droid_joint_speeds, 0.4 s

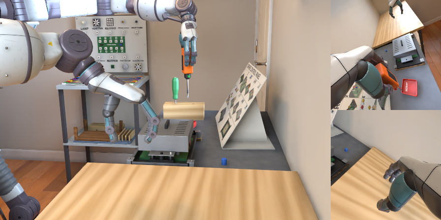R joints 83 72 -73 120 46 -60 57, 672 -335 153, 7 0 -100, 100 1 7, 70, tips 22 13 153, 34 103 155, 9 103 154. L joints 119 63 -103 84 125 -64 -58, 740 384 251, -1 1 -100, -34 94 1, 36, tips 22 -28 153, 33 -84 155, 8 -84 154. Torso joints 503. Base. Camera 910 -1203 448, -16 95 -25, 99 16 -2

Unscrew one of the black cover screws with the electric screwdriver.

[-0.01, 0.00, -0.01, -0.01, -0.01, 0.01, 0.00, 0.41, 0.000, 0.000, 0.000, 0.000, 0.000, 0.000, 0.000, 0.000, 0.000, 0.21, -0.09, -0.23, 0.53, -0.57, 0.55, 1.30, 0.82, 0.000, 0.000, 0.000, 0.000, 0.000, 0.000, 0.000, 0.000, 0.000, 0.004, 0.000, 0.000, 0.000]
